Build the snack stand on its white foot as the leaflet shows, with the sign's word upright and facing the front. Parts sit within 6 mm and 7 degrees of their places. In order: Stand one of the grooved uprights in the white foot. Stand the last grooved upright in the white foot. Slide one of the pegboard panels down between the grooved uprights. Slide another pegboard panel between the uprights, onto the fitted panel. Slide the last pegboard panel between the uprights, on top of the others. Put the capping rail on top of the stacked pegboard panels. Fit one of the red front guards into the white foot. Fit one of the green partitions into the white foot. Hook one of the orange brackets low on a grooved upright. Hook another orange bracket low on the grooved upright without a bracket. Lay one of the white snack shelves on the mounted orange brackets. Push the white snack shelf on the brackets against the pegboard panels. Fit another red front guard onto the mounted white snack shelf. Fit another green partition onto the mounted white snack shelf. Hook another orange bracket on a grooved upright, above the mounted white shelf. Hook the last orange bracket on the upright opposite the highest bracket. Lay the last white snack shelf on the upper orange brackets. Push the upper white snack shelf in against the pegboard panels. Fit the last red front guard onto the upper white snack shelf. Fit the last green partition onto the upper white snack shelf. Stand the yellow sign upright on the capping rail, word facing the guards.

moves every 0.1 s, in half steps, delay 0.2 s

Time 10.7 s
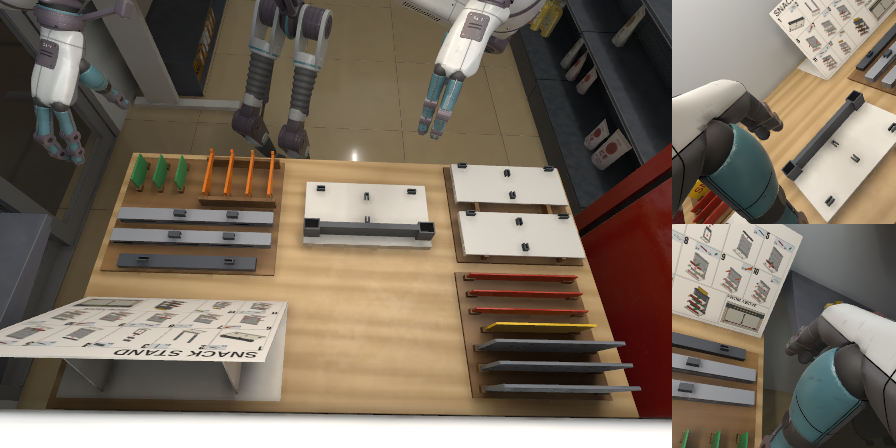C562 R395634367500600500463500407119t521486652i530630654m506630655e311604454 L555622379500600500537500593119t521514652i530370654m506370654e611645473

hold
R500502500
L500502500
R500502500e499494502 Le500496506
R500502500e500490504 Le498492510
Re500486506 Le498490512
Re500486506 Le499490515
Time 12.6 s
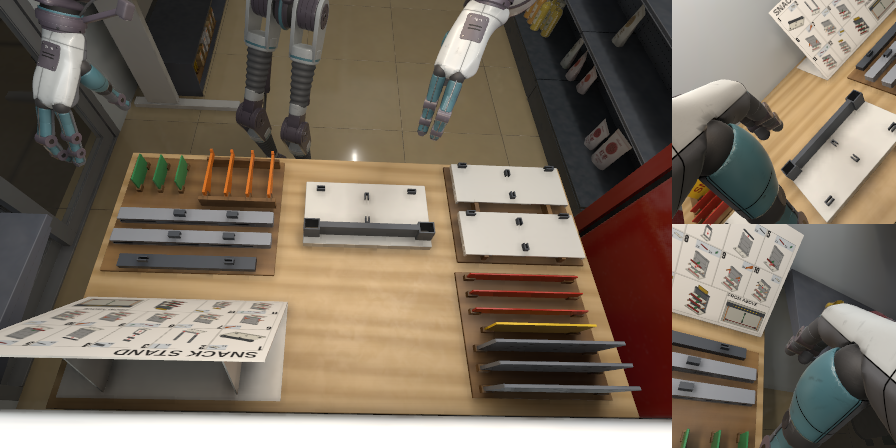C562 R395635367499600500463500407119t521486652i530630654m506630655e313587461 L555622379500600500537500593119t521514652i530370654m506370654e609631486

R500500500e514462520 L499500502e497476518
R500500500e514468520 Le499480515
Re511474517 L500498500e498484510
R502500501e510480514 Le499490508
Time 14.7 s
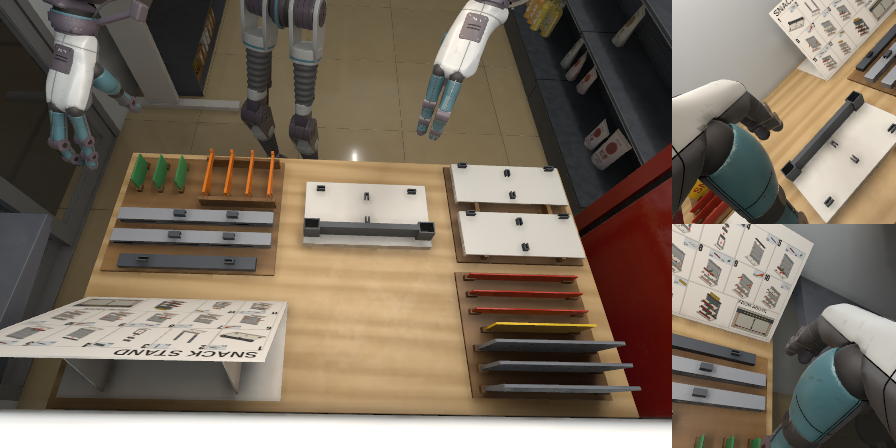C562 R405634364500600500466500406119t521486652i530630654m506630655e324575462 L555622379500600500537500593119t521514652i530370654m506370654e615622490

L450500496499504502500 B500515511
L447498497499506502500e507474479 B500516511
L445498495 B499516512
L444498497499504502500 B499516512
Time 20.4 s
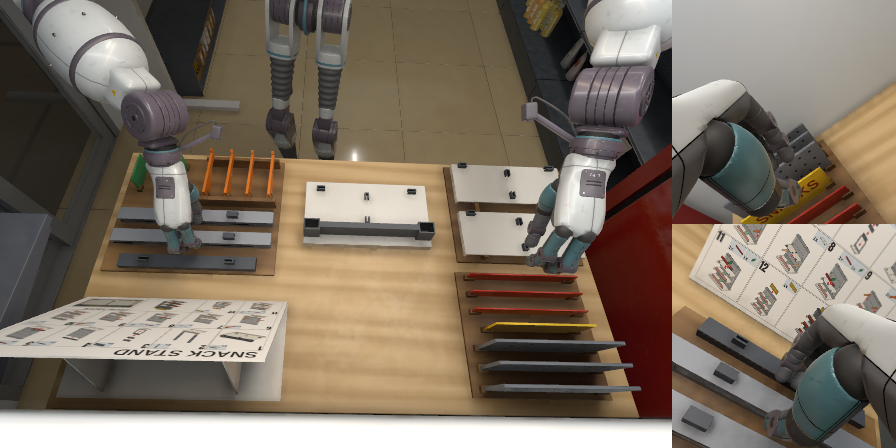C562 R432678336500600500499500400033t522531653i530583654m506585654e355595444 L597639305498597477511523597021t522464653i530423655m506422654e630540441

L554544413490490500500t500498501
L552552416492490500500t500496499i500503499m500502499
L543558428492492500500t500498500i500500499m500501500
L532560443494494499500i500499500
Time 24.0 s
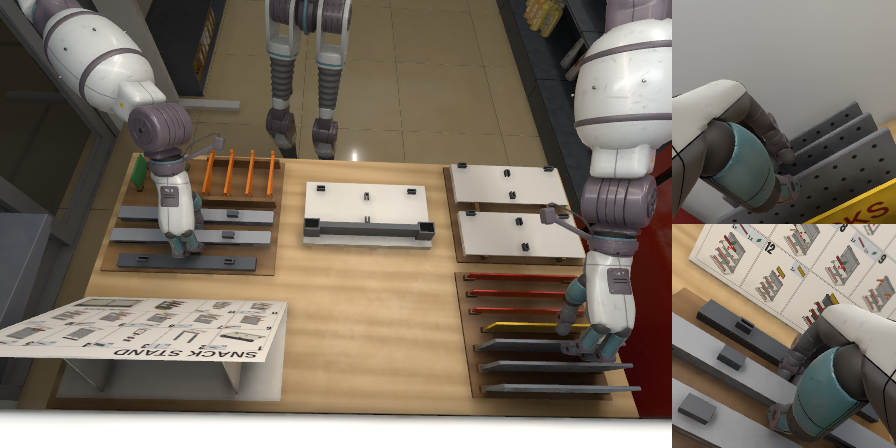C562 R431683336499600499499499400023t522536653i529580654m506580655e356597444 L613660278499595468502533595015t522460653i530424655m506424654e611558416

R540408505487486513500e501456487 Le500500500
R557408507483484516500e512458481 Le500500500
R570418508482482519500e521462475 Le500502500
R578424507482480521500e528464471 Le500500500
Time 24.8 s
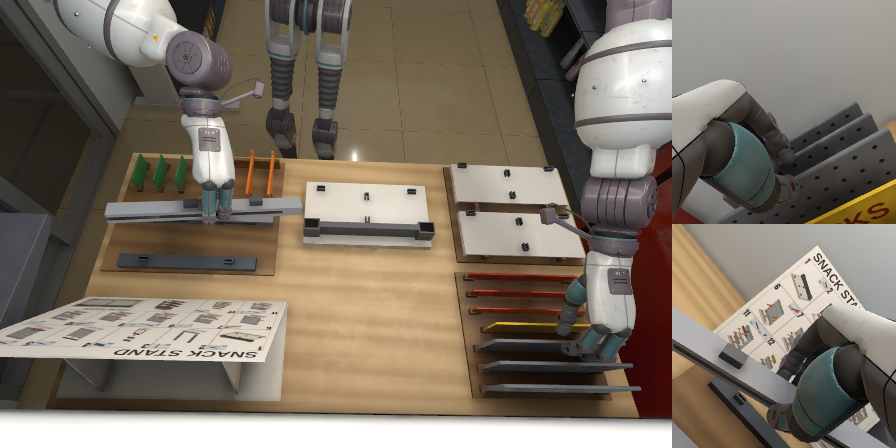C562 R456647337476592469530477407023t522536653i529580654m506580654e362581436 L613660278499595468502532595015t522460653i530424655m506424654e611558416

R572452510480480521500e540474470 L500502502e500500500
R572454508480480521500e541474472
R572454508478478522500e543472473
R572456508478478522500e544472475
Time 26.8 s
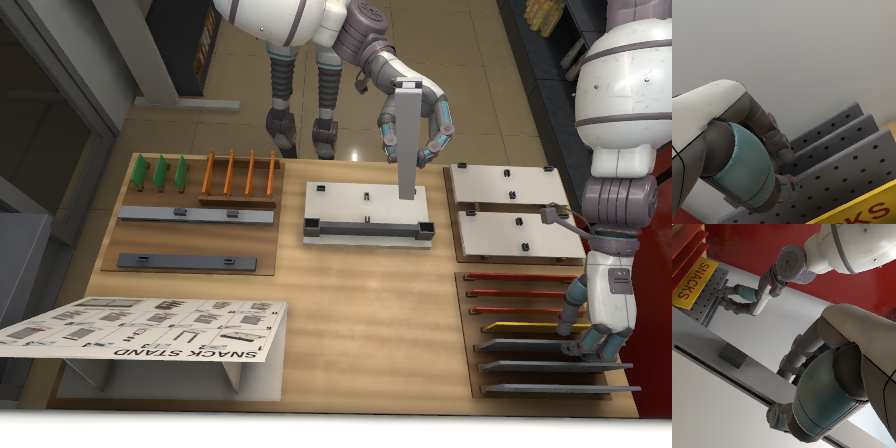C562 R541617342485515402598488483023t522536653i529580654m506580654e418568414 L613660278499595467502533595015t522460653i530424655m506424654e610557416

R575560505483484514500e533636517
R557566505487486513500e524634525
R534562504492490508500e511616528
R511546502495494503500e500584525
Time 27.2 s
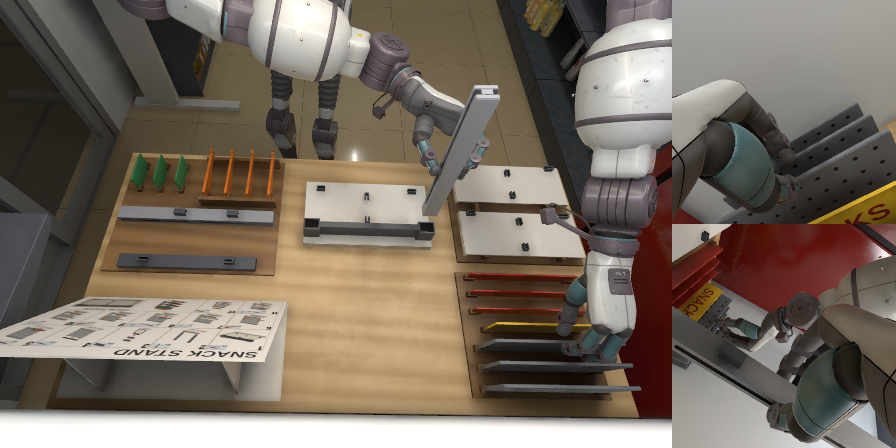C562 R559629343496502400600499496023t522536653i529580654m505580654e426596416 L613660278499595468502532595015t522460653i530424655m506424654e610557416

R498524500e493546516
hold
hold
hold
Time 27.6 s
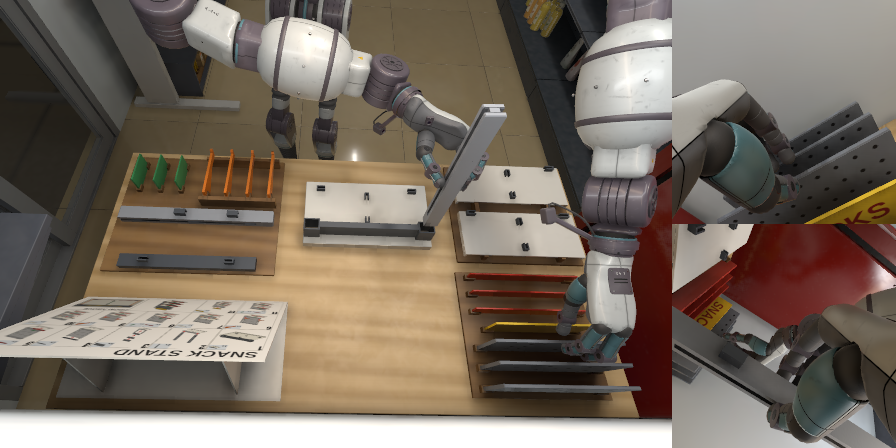C562 R560635343499500400600501499023t522536653i529580654m505580654e426608420 L613660278499595467502533595015t522460653i530424655m506424654e610557416

R502502500498500500500
R503504497495502503500e507514504
R504508499493504506500e512526509
R502510500495504503500e509532512
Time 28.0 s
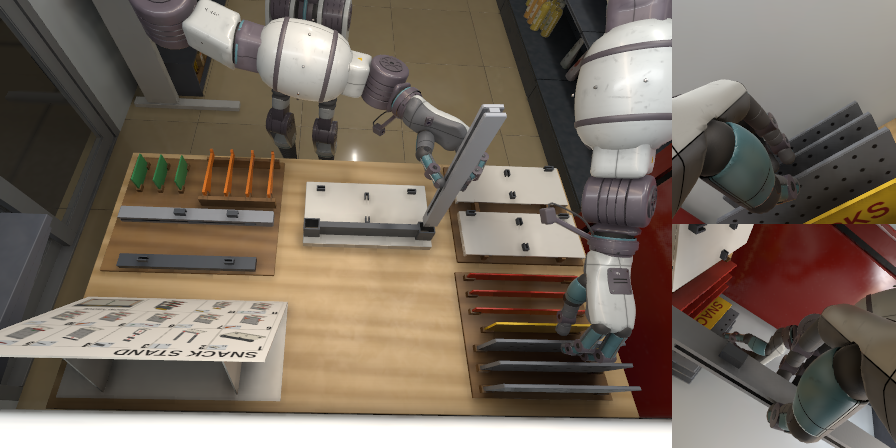C562 R561636343498498400600502498023t522536653i529580654m505580654e427609420 L613660278499595468502532595015t522460653i530424655m506424654e610557416

R502510501e505532513
R500510500498500500500e501530512
R498510500e499530513
R498510499e499530513
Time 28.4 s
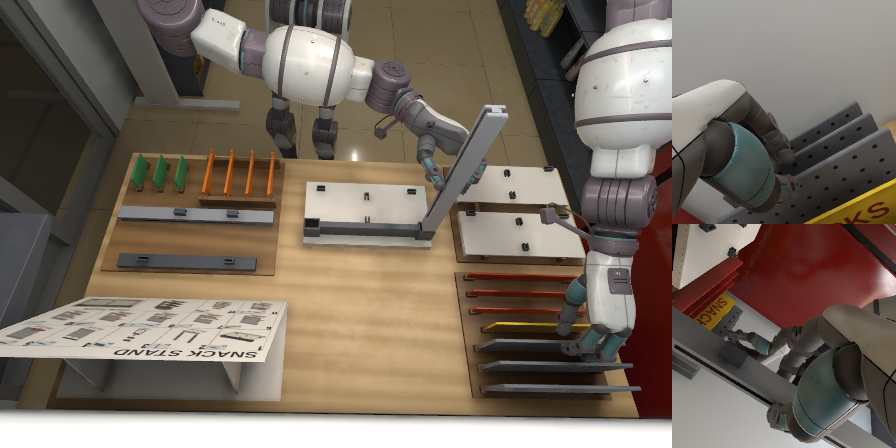C562 R561638343497495400600503497023t522536653i529580654m505580654e428615423 L613660278499595468502533595015t522460653i530424655m506424654e610557416

R500514500e501530514
R500498500e499490496
hold
hold
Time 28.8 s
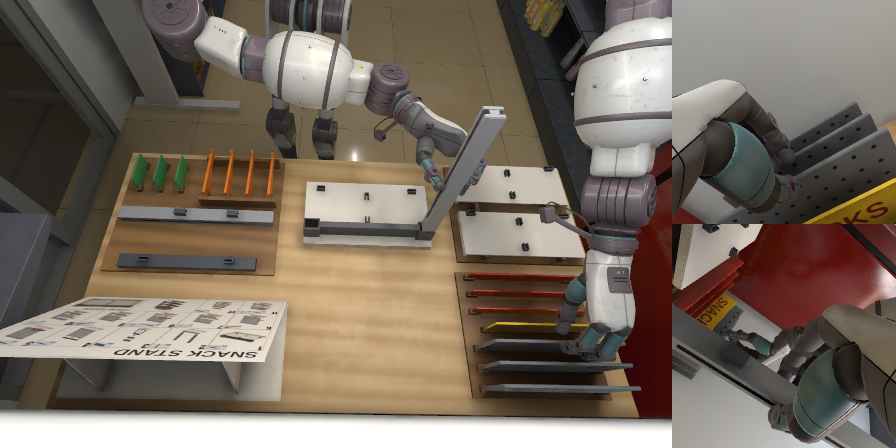C562 R561638343497495400600503496023t521537653i529580654m505580654e428619424 L613660278499595468502532595015t522460653i530424655m506424654e610558416

hold
hold
hold
hold
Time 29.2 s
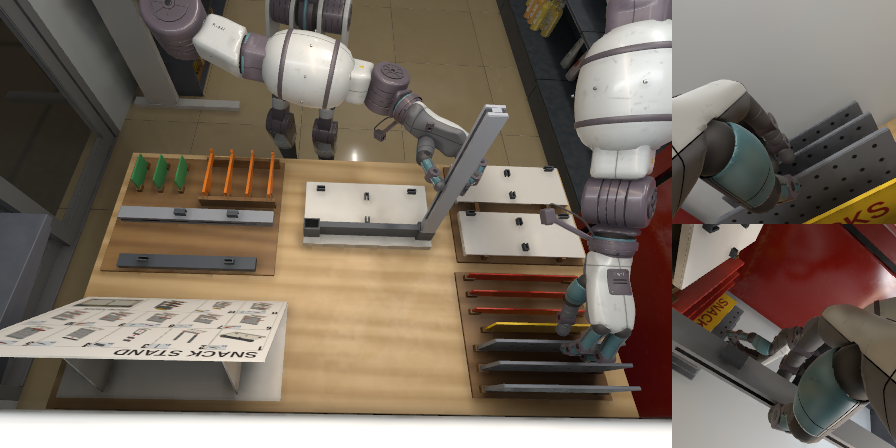C562 R561638343497495400600503497023t521537653i529580654m505580654e428617424 L613660278499595468502532595015t522460653i530424655m506424654e610557416

R498496500502500500500e497512505
R499496502504500499500e496520509
R499500502e498524511
R500502502e501526512
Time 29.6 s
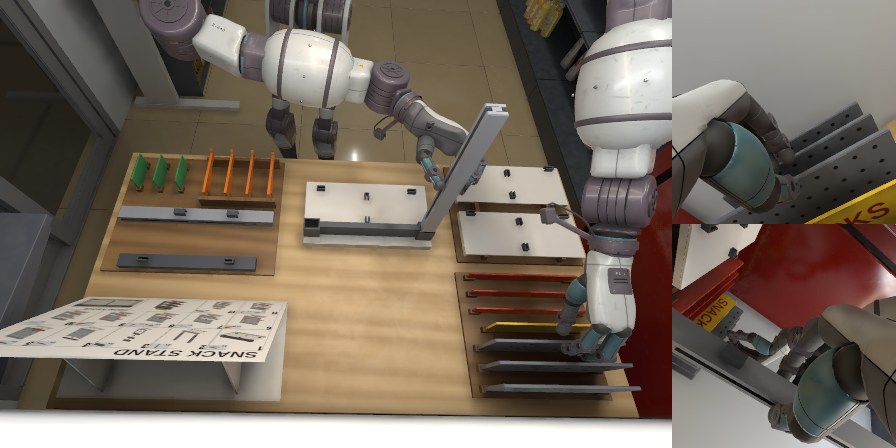C562 R561638343497497400600503497023t521537653i529580654m505580654e427619425 L613660278499595468502532595015t522460653i530424655m506424654e610557416

R500506500e501528514
R500508500e502528516
R500508500e502526516
R498512500e503524514
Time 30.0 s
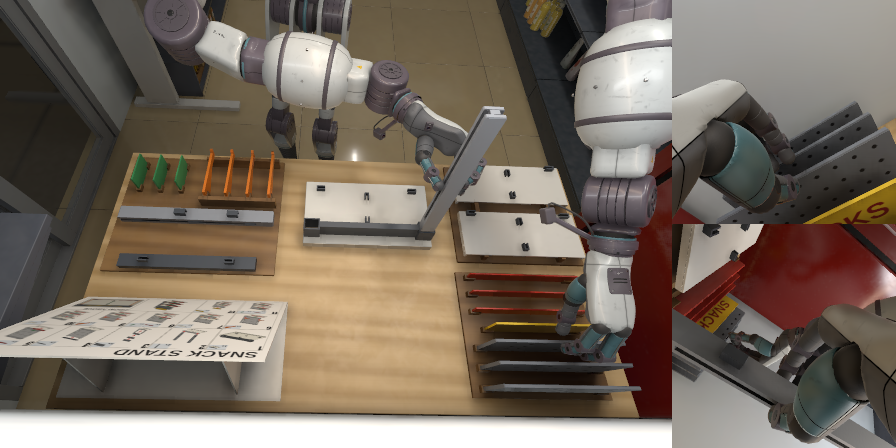C562 R561639343497497400600503497023t521537653i529580654m505580654e428625428 L613660278499595467502533595015t522460653i530424655m506424654e610557416

R498512500e502516510
R500508500e501508504
R500508502e503506503
R500512502e503508503
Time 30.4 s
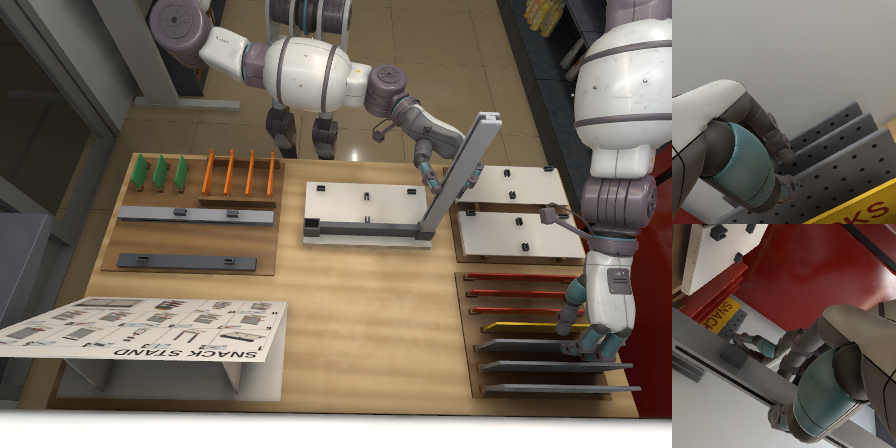C562 R560642343497497400600503497023t521537653i529580654m505580654e428628430 L613660278499595467502533595015t522460653i530424655m506424654e610557416

R500510500e503506503
R500510500e503504503
R500510502e503504503
R500508500e502506501
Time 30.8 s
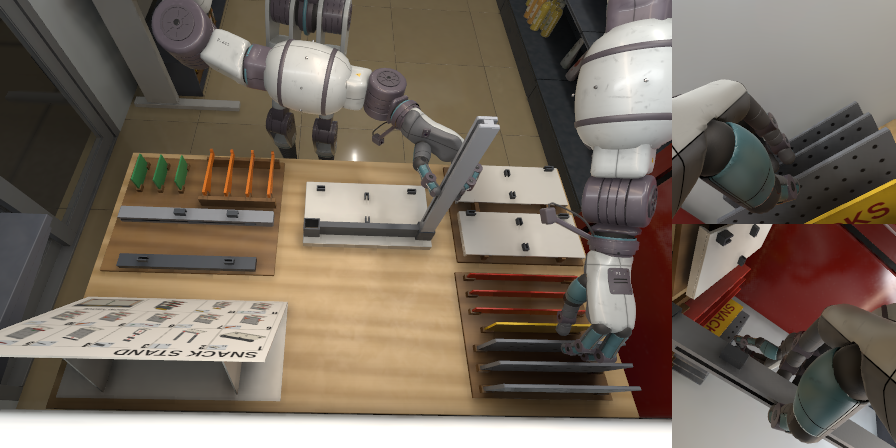C562 R561644343497497400600503497023t521537653i529580654m505580654e428630431 L613660278499595468502532595015t522460653i530424655m506424654e610557416

R500510500e502506501
R500510500e501506504
R500508500e501504504
R498510500e503506503
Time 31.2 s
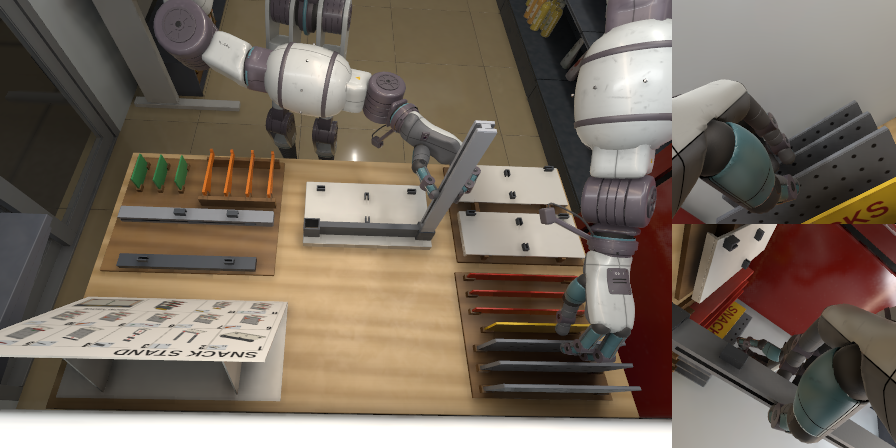C562 R561646343497497400600503497023t521537653i529580654m505580654e429631431 L613660278499595467502533595015t522460653i530424655m506424654e610557416

R499512502e501506504
R500508502e502504501
Re502502501
hold
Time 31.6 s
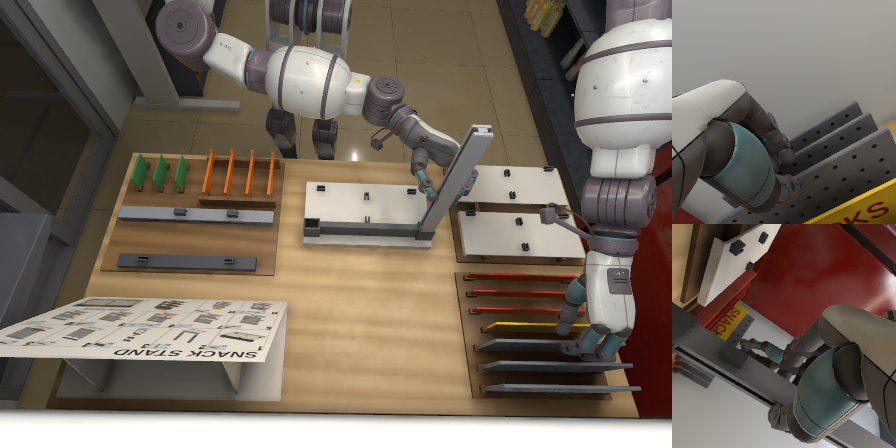C562 R561648343497496400600503497023t521537653i529580654m505580654e429632432 L613660278499595467502533595015t522460653i530424655m506424654e610557416

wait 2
Rt502515496i500489497m501495498
Rt500501500i500499500m500499500
Rt500499500i500501500m500501500
hold
Ri500501500m500501500
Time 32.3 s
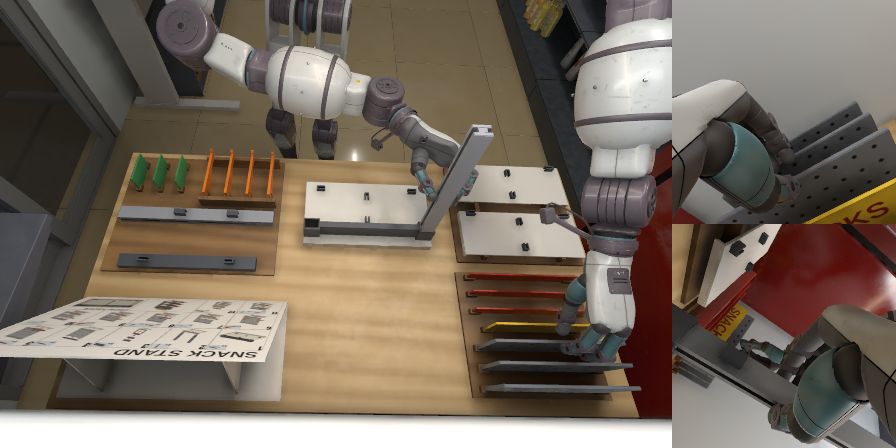C562 R561649344497497400600503497027t520534653i529582655m505582655e429633432 L613660278499595468502532595015t522460653i530424655m506424654e610557416

Rt500500499m500501500
Rt500497500i500504500m500504500
Rt500496500
R500500500
Rt501499500
R499500506
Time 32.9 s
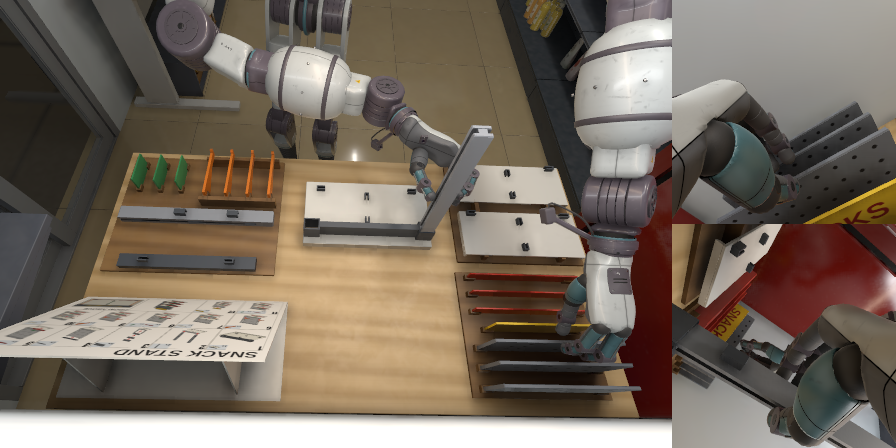C562 R561649344497497400600503497034t520531653i529585655m505585655e429633432 L613660278499595468502532595015t522460653i530424655m506424654e610557416

R500500525t501500500
R501500541e495534522
R501500547501502498500e497546531
R492502555503504495500
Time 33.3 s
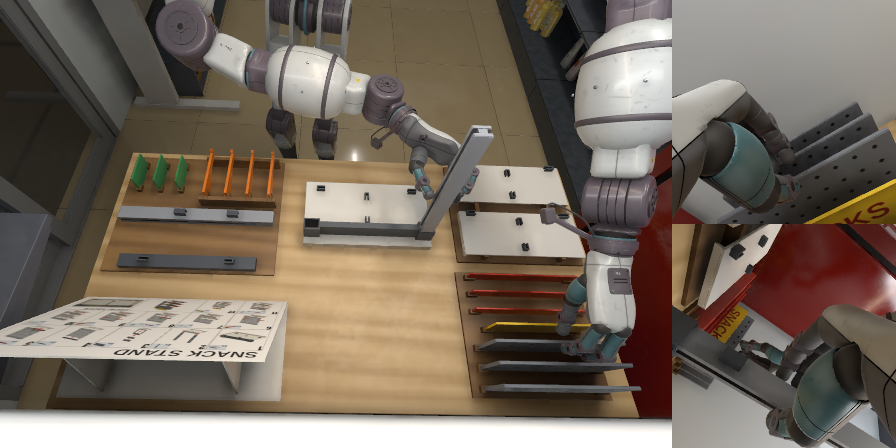C562 R561649348497497400600503497035t521531653i529586655m505586655e428636434 L613660278499595468502532595015t522460653i530424655m506424654e610557416

R476498563506508492500
R454500568509512488500
R431498565513516485500e452542540
R415496557516520482500e444538542
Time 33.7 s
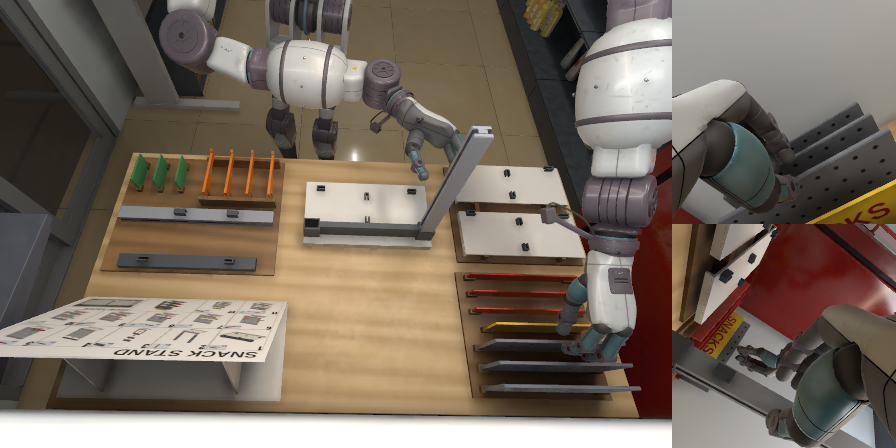C562 R556649362492502400600497492035t521531653i529586655m505586655e423644441 L613660278499595468502532595015t522460653i530424655m506424654e610557416

R408492546520522479500e445536544
R407494534519522477500e449536547
R407492524519522477500e453532544
R409490515519524477500e460526540
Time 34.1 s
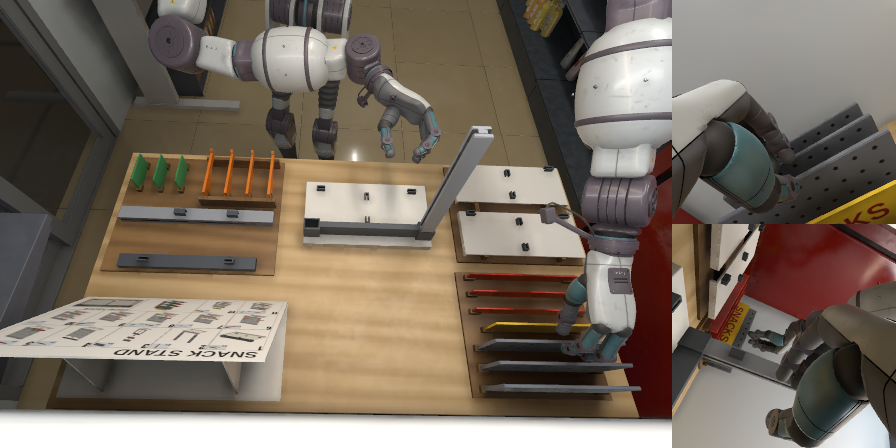C562 R539648372481516403597486479035t521530653i529586655m505586655e411652450 L613660278499595468502532595015t522460653i530424655m506424654e610557416

R413490506520524479500e465522535
R416490501522524478500e468518532
R415490495522524478500e472514529
R418490491519524477500e473512527
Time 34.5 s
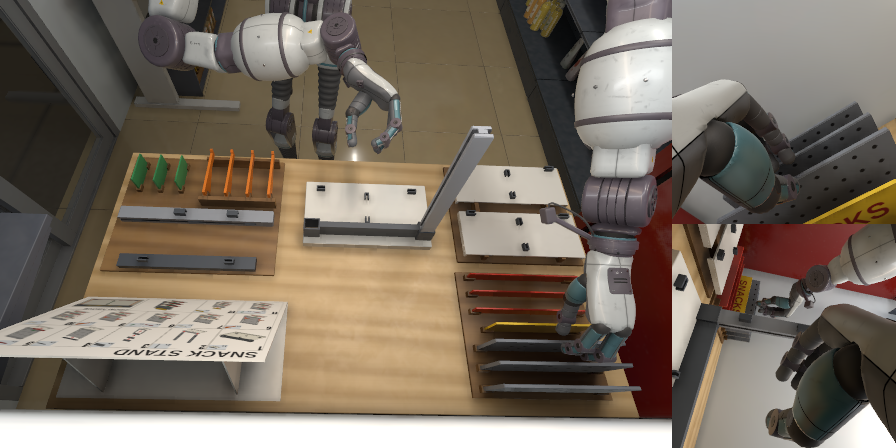C562 R519647375471535411589475461035t521530653i529586655m505586655e402656458 L613660278499595467502533595015t522460653i530424655m506424654e610557416

R419492486519524477500e476510522
R420492484522522478500
R422492481522522478500
R423494479520522479500
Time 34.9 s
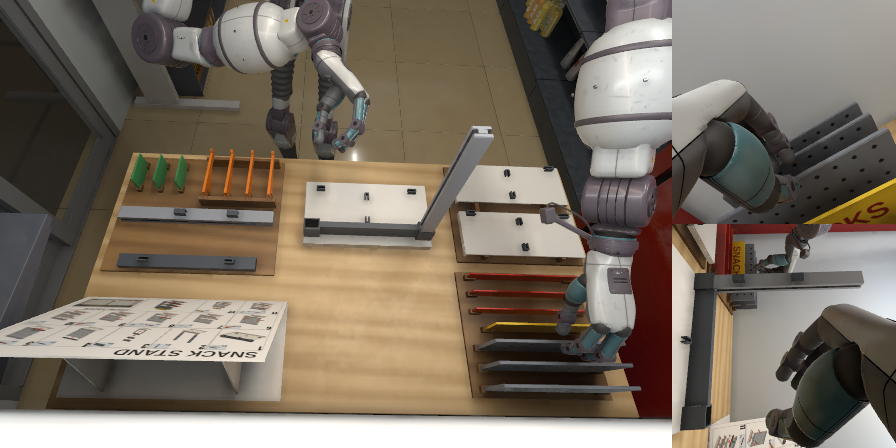C562 R501646374465553423576469443035t521530653i529586655m505586655e396658463 L613660278499595468502532595015t522460653i530424655m506424654e610558416

R423496477520522479500e482500512
R424498475522522478500e481498508
R424498473522522478500e483498506
R423504471520522479500e483500508
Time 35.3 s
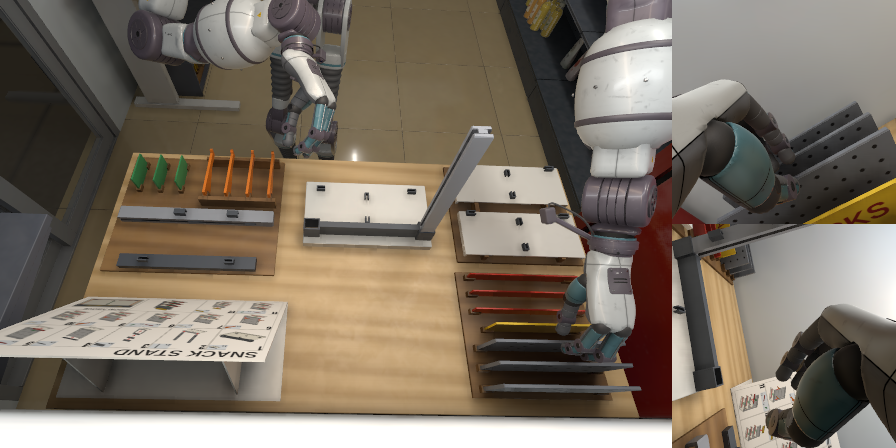C562 R482645369464572441558468425035t521530653i529586655m505586655e392659466 L613660278499595467502533595015t522460653i530424655m506424654e610557416

R421506469520522479500e485498508
R421508469520522479500e485498508
R420512467522522478500e485498506
R418518468521522477500e485498508
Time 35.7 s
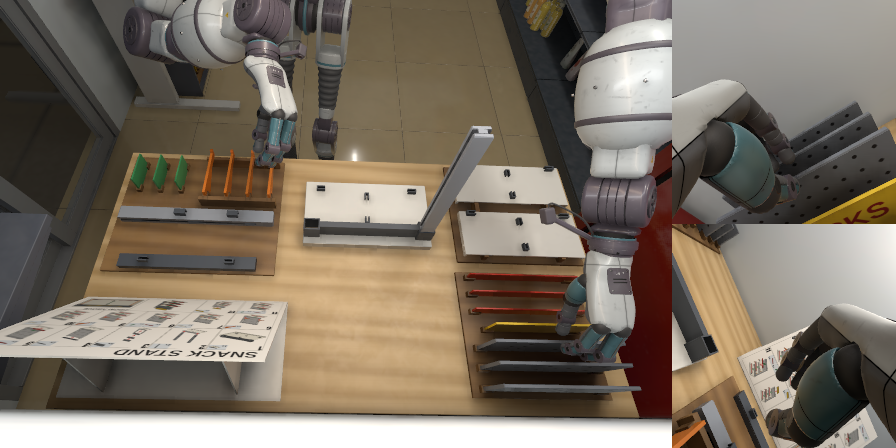C562 R467647364469584456542471414035t521530653i529586655m505586655e388658468 L613660278499595467502533595015t522460653i530424655m506424654e610557416

R416522466520522479500
R414528467520522479500
R412538467520520479500
R411546470520520479500
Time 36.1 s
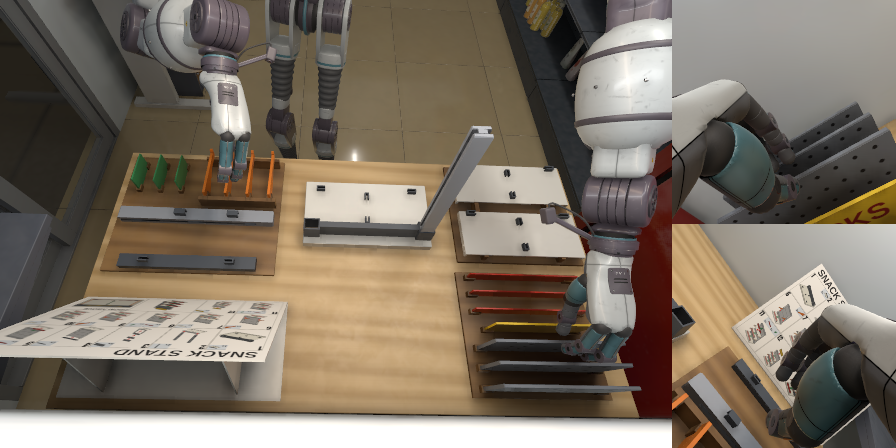C562 R448652357480595477521482404035t521530653i529586655m505586655e385658470 L613660278499595468502532595015t522460653i530424655m506424654e610557416

R412556473518520479500
R419566478516518482500
R433574485515516484500
R453570491512512489500
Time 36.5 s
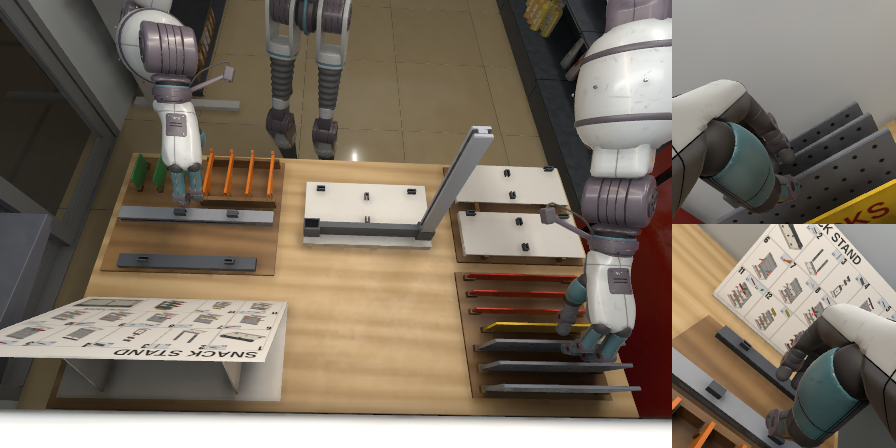C562 R431663352492599492507492401035t521530653i529586655m505586655e382659474 L613660278499595467502533595015t522460653i530424655m506424654e610557416

R476556495505508495500
R494538499501504498500
R500518500
hold
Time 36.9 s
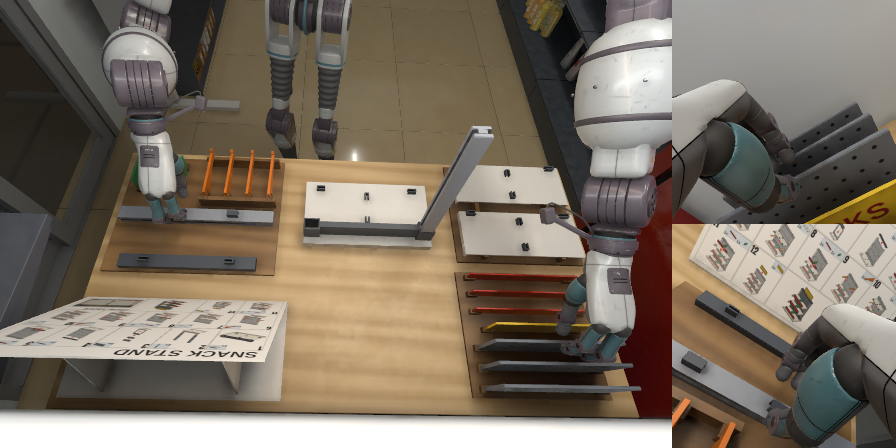C562 R423677351499600500498500400035t521530653i529586655m505586655e382661477 L613660278499595468502532595015t522460653i530424655m506424654e610557416

hold
hold
R504512501
R508522500500498500500
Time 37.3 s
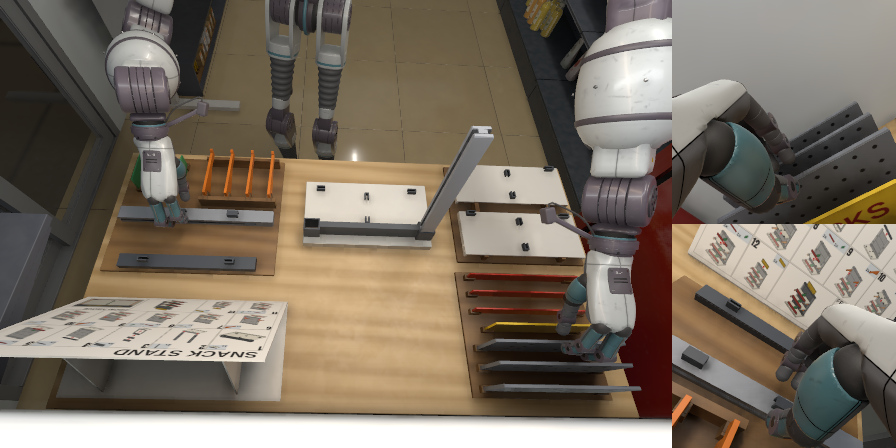C562 R423678351499600500498500400035t521530653i529586655m505586655e382661477 L613660278499595468502532595015t522460653i530424655m506424654e610557416

R508530500e499504506
R504530499
R500530500
R500526500
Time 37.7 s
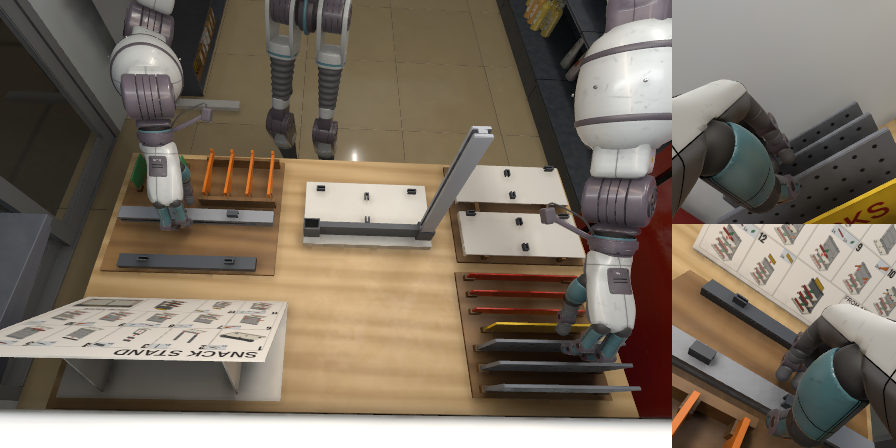C562 R424683351499600500499500400035t521530653i529586655m505586655e382662478 L613660278499595467502533595015t522460653i530424655m506424654e610557416

R500514500
hold
R500500500
hold
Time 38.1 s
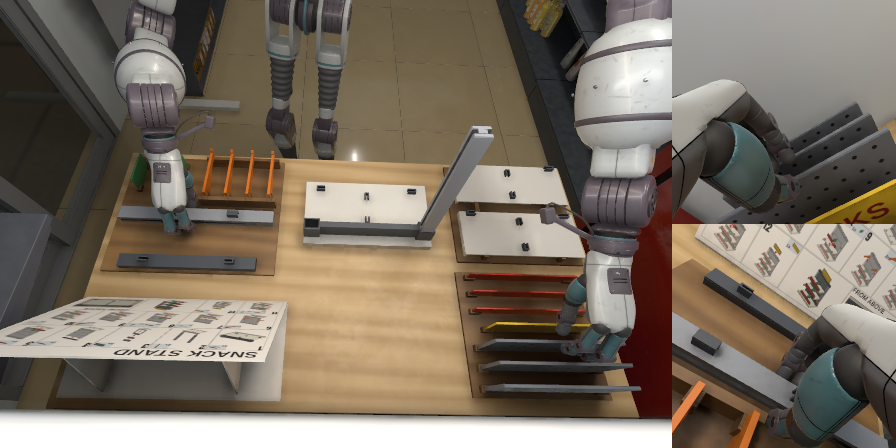C562 R424687351499600500499500400035t521530653i529586655m505586655e383663480 L613660278499595468502532595015t522460653i530424655m506424654e610557416

Ri500498500m501498500
Rt500504501i500495500m501494500
Rt500504500
Rt500504500i500495500m500495500
Rt500505500i500495500m500500499
Rt500504499i500497499m500498499
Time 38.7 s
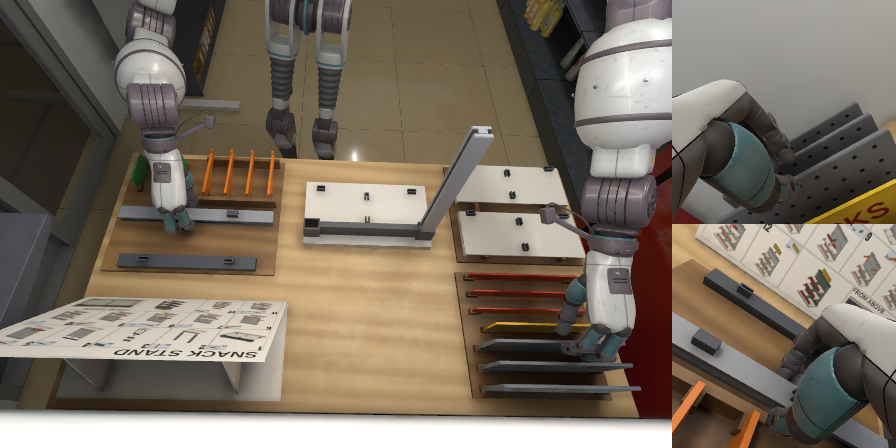C562 R424687351499600500499500400027t521533653i529581655m506581655e383663480 L613660278499595468502532595015t522460653i530424655m506424654e610557416

Rt501515496i500491497m500494498
Rt503525492i500484495m500490497
R500496500t503528491i500482494m500490497
R500480500t503528491i500481494m500489496
R501458498498500500500
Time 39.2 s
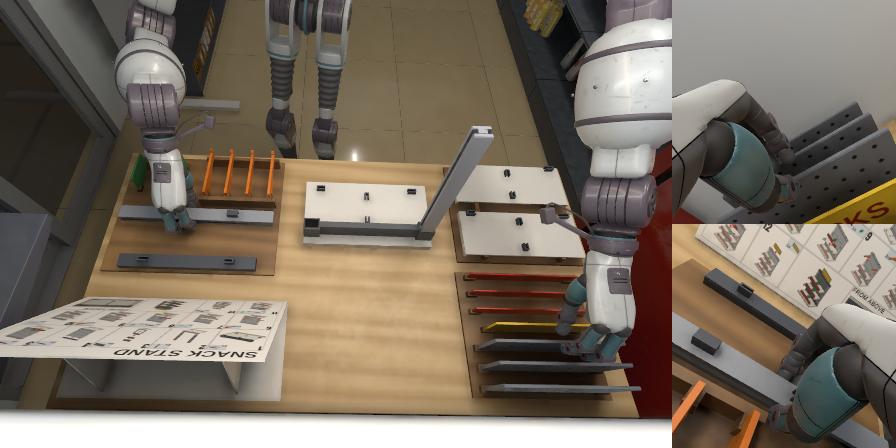C562 R424687351499600500499500400023t522536653i530579654m506580654e383663480 L613660278499595468502533595015t522460653i530424655m506424654e610557416

R506432492495496505500
R515416486490490511500
R523406482485484516500
R526406481482480519500
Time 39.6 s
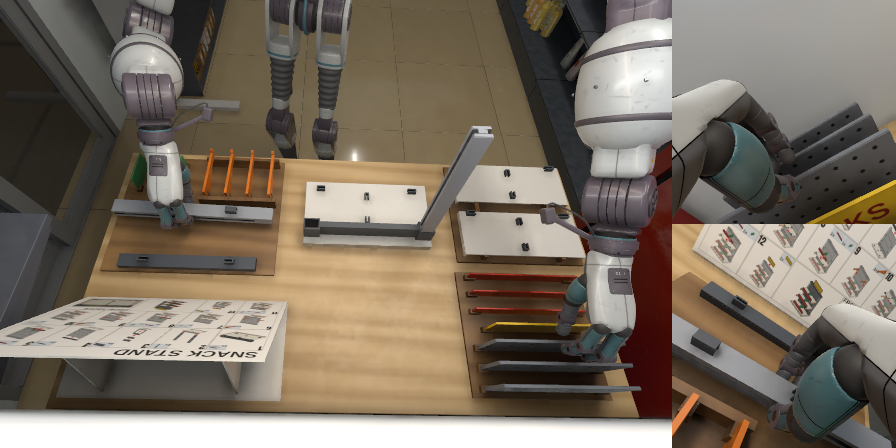C562 R425676350496600497501497400022t522536653i530579654m505579654e382660475 L613660278499595467502533595015t522460653i530424655m506424654e610557416

R527412485478478522500
R528422489478478522500
R529428493478478522500
R527432494478478522500
